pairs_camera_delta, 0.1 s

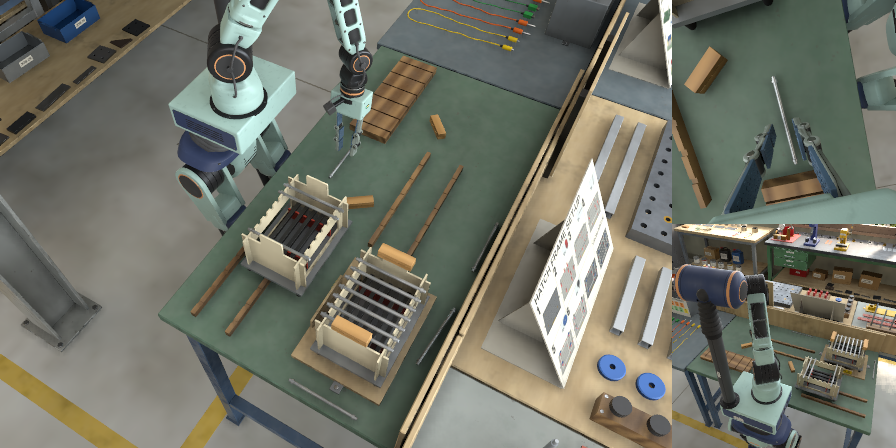R 30 -220 1596, -7 67 74, -87 -40 29, 32. Base. Camera 1231, 0 -58 -82

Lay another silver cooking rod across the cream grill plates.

position x=-1 y=+7 z=+10 rotation rx=+0.5 ry=+0.3 rz=+0.4 | base forward=+0 left=+0 turn_left=+0.0
